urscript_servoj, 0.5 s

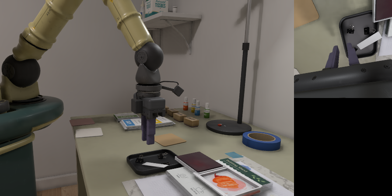R joints 83 37 -7 110 8 34 -54, 76 -462 55, 0 0 -100, -66 -75 0, 22. Torso joints 579. Camera -500 -714 285, 90 40 -18, 41 -91 1
servoj([1.4419, 0.6431, -0.1276, 1.9249, 0.1398, 0.5861, -0.9385])
rq_move(205)
set_torso([0.579])

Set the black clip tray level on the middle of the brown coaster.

servoj([1.4554, 0.6554, -0.1259, 1.9277, 0.1420, 0.5730, -0.9482])
